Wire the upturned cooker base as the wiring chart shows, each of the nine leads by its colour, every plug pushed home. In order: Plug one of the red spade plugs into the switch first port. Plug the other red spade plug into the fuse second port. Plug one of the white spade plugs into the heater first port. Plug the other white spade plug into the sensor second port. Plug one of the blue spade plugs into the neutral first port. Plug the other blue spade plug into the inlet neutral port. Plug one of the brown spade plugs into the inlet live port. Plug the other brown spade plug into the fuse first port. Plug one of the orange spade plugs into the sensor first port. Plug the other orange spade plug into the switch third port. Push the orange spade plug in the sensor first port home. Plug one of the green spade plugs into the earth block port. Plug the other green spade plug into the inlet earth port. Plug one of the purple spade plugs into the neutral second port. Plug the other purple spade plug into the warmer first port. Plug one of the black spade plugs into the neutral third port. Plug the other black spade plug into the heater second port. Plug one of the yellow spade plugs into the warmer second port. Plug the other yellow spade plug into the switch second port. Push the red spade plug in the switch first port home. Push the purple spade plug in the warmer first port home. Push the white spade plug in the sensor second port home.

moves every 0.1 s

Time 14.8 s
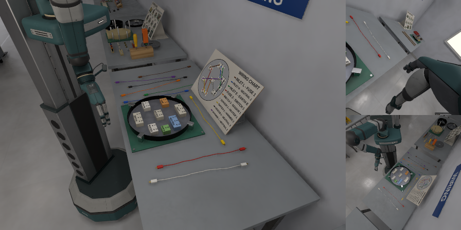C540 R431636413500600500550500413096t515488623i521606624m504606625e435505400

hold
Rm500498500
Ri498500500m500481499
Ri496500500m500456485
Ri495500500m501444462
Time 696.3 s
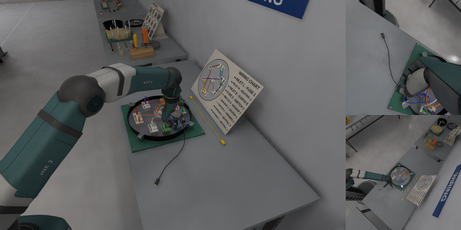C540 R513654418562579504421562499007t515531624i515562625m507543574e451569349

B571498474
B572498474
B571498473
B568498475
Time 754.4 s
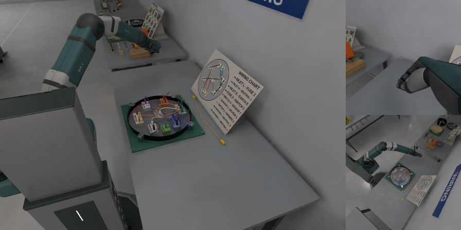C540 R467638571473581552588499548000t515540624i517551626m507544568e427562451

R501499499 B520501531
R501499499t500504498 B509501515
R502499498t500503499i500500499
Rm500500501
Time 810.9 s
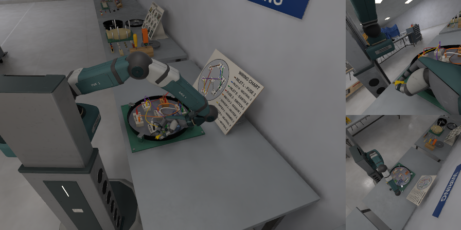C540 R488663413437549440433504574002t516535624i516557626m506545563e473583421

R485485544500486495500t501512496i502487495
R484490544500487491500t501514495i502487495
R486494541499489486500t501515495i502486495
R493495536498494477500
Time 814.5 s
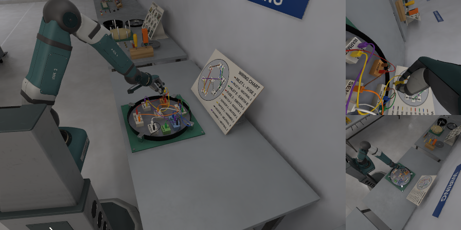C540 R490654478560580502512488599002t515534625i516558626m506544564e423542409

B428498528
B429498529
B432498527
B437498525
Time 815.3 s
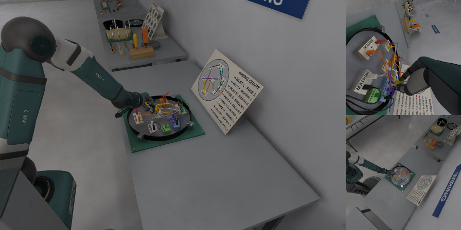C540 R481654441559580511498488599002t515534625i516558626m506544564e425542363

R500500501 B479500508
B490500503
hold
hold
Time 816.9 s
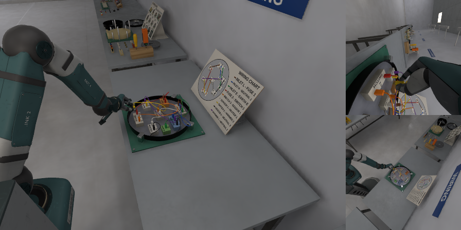C540 R453662456559573533470482594002t515535625i516557626m506545563e419549371

R495531503t501512496i501488495
R504523503500501500500t501510497i501490496
R510513504i502490497
R512504504500502500500
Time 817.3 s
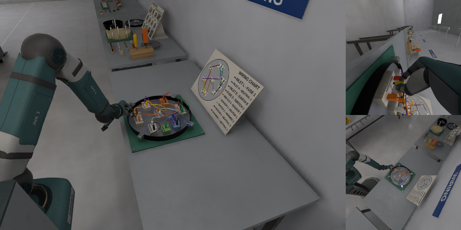C540 R453671457560573534470482593002t515534625i516557626m506545563e421556378

R510501503
R506499502500501500500
R502500501
hold
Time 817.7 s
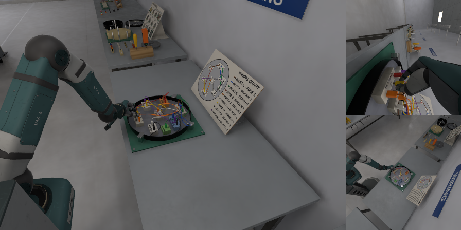C540 R456672458560573533471482594002t515535625i516558626m506545563e422557378

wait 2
R500501499499500500500
R499503500498500501500
R499506500498500501500
R499507500
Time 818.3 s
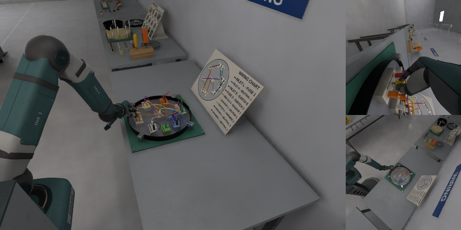C540 R456673458559574531471483594002t515535625i516558626m506545563e422557379

R500505500
Rt502511497i501489496
Rt503513496i502486495
Rt503515495i502485494
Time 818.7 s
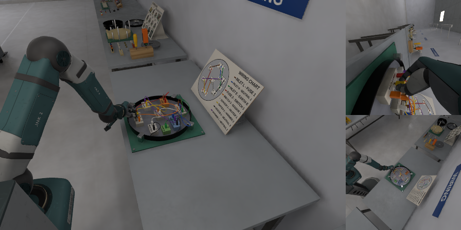C540 R456674458559574531471483594002t514535624i516557626m506545563e423558379

Rt503517494i503483493
Rt503519493i503481492
Rt504521493i504480492
hold
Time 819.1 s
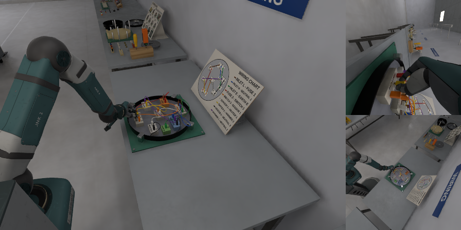C540 R456674458559574531471483594001t514535624i516557626m506545563e423558379

Rt504521492i503478491
R501502500501501501500t505520492i497476489
R501503499503502502500t506519492i496475488
R502503498504503503500t508519493i499476489
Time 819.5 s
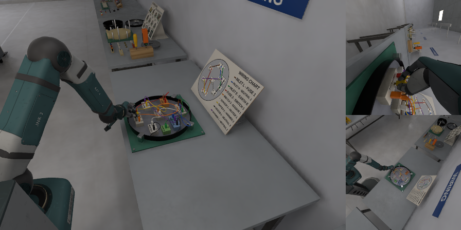C540 R456674458559574532473481594000t512537624i518558626m506545563e423558380

R502504498505503503500
R501506499505503503500t509522491i504478490
R501507500505503503500
R501508500505503503500
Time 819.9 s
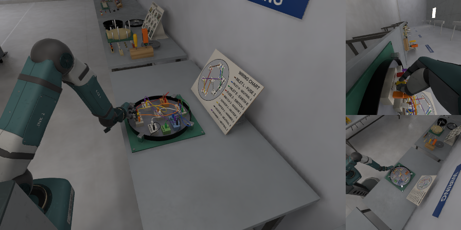C540 R456675458557574535477473594000t513536624i517557626m506545563e424560381

R501509500504502503500
hold
R500505501
Rt510520492
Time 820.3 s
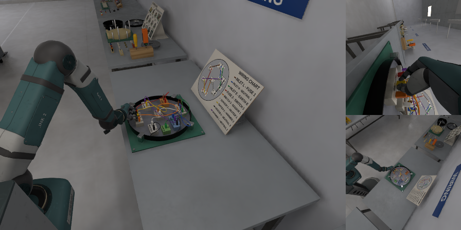C540 R456676457556574537480469593000t512537623i518558626m506545563e424561382

R501505501
hold
hold
R501503500t506511497i501488496
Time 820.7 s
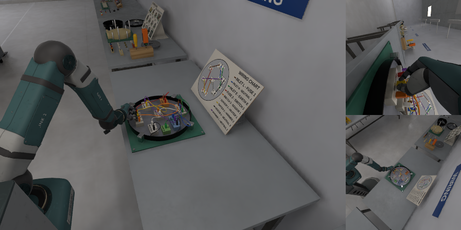C540 R456676458556574537480469593000t512537623i518558626m506545563e424561382

R500501500t499500500i500499500
R500500500t500498500i500502500
R500499500t500496500i500504500
R498496499t501496500
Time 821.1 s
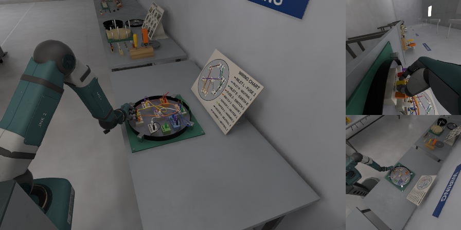C540 R456676457556574537480469593004t512535623i518561626m506545563e424561382

R494493499500499501500
R490488500497497499500
R489484504493495497500t501499500i499500499m500499504
R489482512487491493500t502500500i498500499m500498507
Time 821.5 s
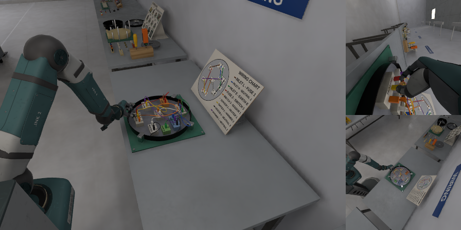C540 R452671458556575535474476594007t513532624i517562626m506545565e422557379

R490482518483488491500m500498507
R492485517484489492500t502499501m500499506
R494490512488492494500m500500505
R497495507493495497500m500500502
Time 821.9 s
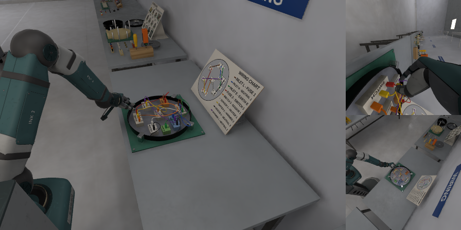C540 R450665464560575528460499591007t515531624i516563625m506543573e418552375

R499498503m500500502
hold
hold
Rm500501501
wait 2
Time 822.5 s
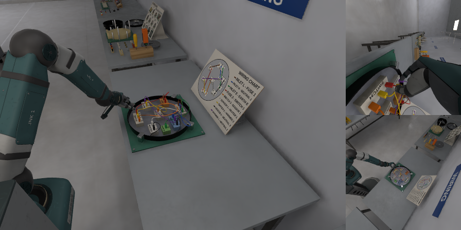C540 R450665464560575527459500591007t515531625i516563625m506544574e417552375

R503503501t500499500
R505506502501501500500
R508509503501501499500
R509511504
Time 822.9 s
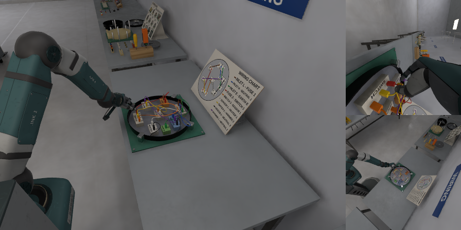C540 R452668465561575527460499592008t515530625i516563625m506544574e419554377

R508510504
R506508503500500499500
hold
R501502500
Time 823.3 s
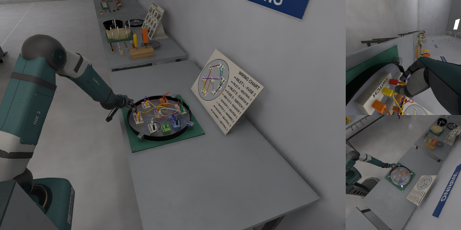C540 R454670466562574527460500592008t515530625i516563625m506544574e420556379

hold
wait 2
Rt500506500i500495500
hold
Rt500506500i500495500
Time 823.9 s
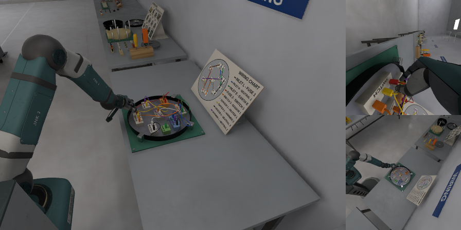C540 R454671466562574527460500592003t515534625i516560626m506544574e420557379

Rt500505500i500495500
Rt500505500i500495500
Rt500505500i501495500
Rt500500499i501494499
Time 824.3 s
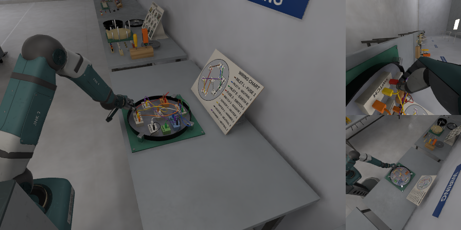C540 R454671466562574527460500592000t515539625i516555626m506544574e420557379

Ri501494499
Ri501494498
Ri501495499
Rt500504499i500497499
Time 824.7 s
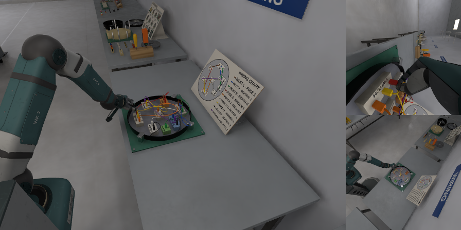C540 R454670466562574527460500592000t515536624i517551625m506544574e420557379

Rt501508498i501494498m500500497
Ri501494498
Rm500500497
R500503499m500500497
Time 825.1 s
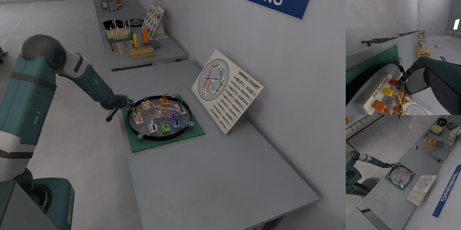C540 R454670466562574527460500592000t515537624i517551625m506544571e420557379

R500504499m500500497
R501505498t501509497i501492497m500500497
Rt501510497i502491497m500500497
R501506499t501511496i502490496m500500497
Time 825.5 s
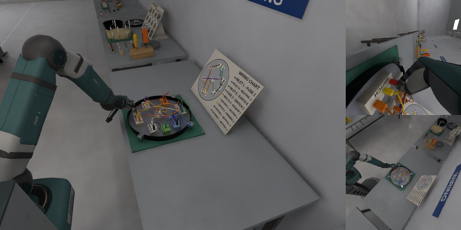C540 R454671466562574527460499592000t515537624i517550625m507544567e420557379

Rt501513496i502489495m500500497
R500506499499500501500t501514496i502487495m500500497
Rm500500497
Rm500501498
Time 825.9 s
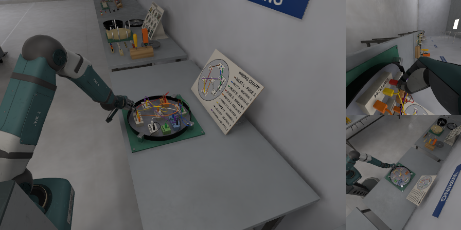C540 R454671466562574527460499592000t515540624i517549625m507544564e420557379

Rt502513495i503486494
Rt502514495m500501499
hold
R501506498
hold
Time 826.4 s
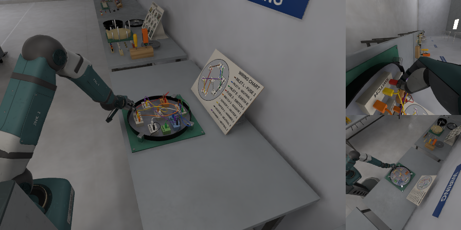C540 R454671466562574527460499592000t515540624i518550625m507545563e420557379

R501505499t501511496i501488495m500500501
R500503500t501501499i500499499m500499505
R500501500t501491500i499512500m500498510
R501500500t500487500i498517500m500500508
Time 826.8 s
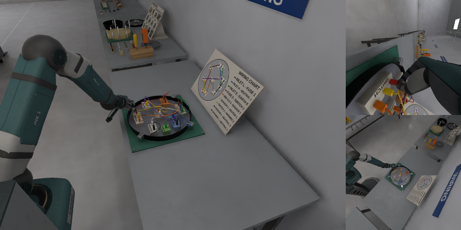C540 R454671466561574527461500592000t515537624i516555625m507543570e420557379

Rt500486501i498517500m500500506
R500499501
Ri500503500
R499498500t501498500i500499500m500500501
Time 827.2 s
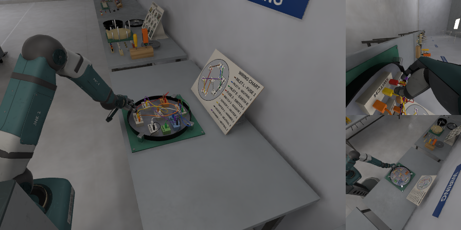C540 R454671466561574526460500592015t515526624i515568625m507544573e420557379

R498497500
R495495499
R490490498500499501500
R483482496500498501500
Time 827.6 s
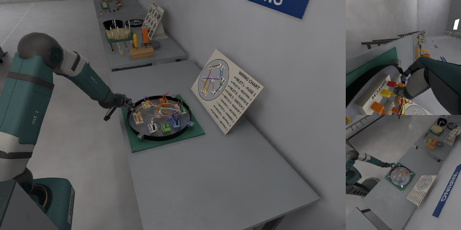C540 R451668466560575527460499591015t516525624i515567625m507544574e419555378

R481477495501498501500t499501500
R482478495500498501500
R488485497500499501500
R495493499
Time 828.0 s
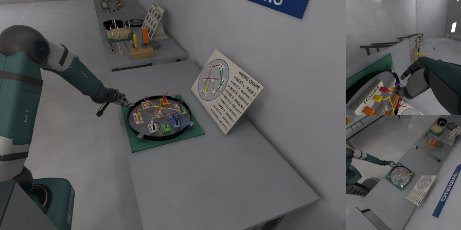C540 R445660464559575529457498590014t515526624i515567625m507544574e415549372

hold
hold
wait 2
R504498513t500502500i500499500
R509495529t500506499i501494499m500500499
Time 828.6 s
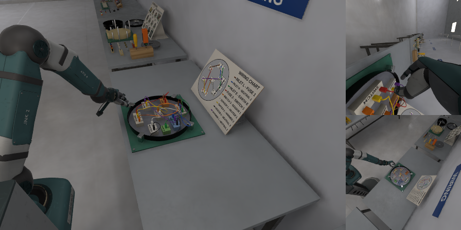C540 R445660465559576529457498590014t515527624i515567625m507544574e415549372

R515495546t500502500i500499500m499500500
R519497554t500506499i501494499m500500499
R521506547500501499500t499500500i500501500m500500501
R521514533500501499500t500505499i500495499m500500499
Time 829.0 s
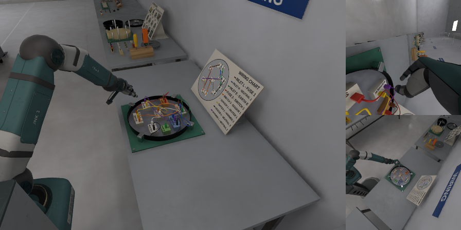C540 R453659485559576528458499591007t515532624i516562624m506544573e418559382

R517517518500501499500t500499500i499501500m500500501
R512515508t500505499i500496499m500500499
R506509502t500497501i500503501m500500501
R502504500t500497501
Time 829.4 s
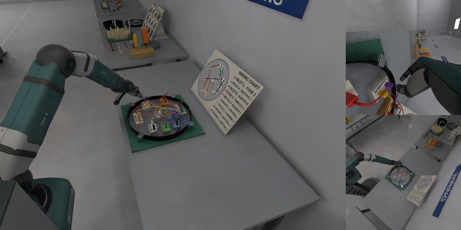C540 R458665490560575527459500591004t515534623i516561624m506544573e421566386

R501500500501500500500
R500500500
hold
Ri499500500
hold
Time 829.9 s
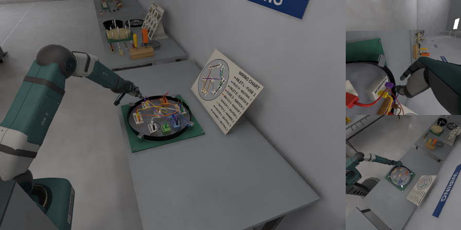C540 R459665490560575527460499591009t515530624i515564625m506544574e421566387

hold
R502502501t500503500i500498500
R505505502t501507499i501494499m500500498
R508509503500500499500t500501500i500499500m500499500
R509511503500501499500t500498500i500501500m500500501
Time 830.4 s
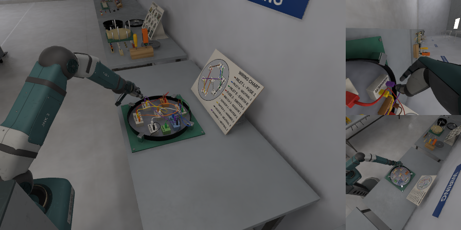C540 R460667490561575527460500592003t516534624i516560625m506544573e422568388

R508510503
R506507502
hold
R501501500
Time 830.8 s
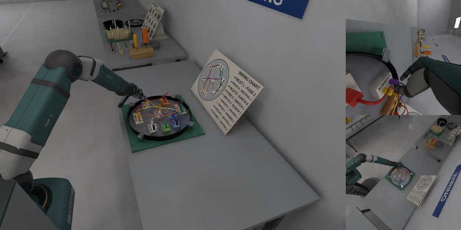C540 R463670491561574526461500592008t515530624i515563625m506544575e424571389

hold
hold
Rt500505500i500496500
hold
hold
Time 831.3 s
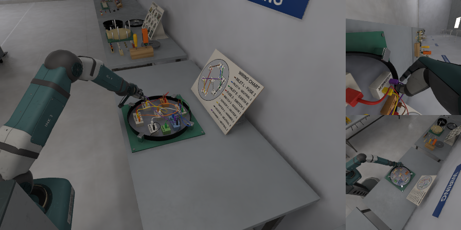C540 R463670491562574527461500592003t515534624i516560625m506544575e424571389

Rt500504500i501496500
Rt500504500i501496500
Rt500504500
Rt500504500i500496500
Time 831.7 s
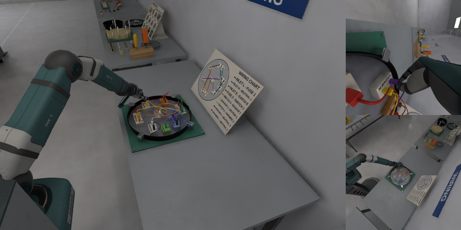C540 R463670491562574527461500592000t515538624i517556625m506544575e424571389

Rt500504500i500496500
Rt500504500i500496500
Rt500506500i501495500
Rt500507500i501494499
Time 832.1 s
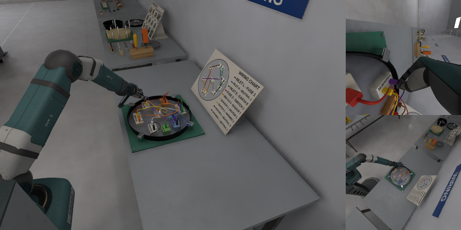C540 R463670491562574527461500592000t515540626i516554626m506544575e424571389

Rt500508499i501493498
Rt500506497
Rt501513496i502487496m500500498
Rt501518494i503482493m500500497
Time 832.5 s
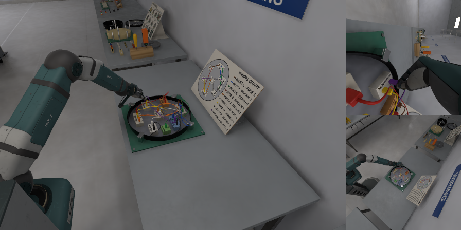C540 R463670491562574527461500592000t515540626i516553626m506544574e424571389

Rt501520494i503482493m500500497
Rm500500497
Rm500500497
R500502500499500500500m500500497
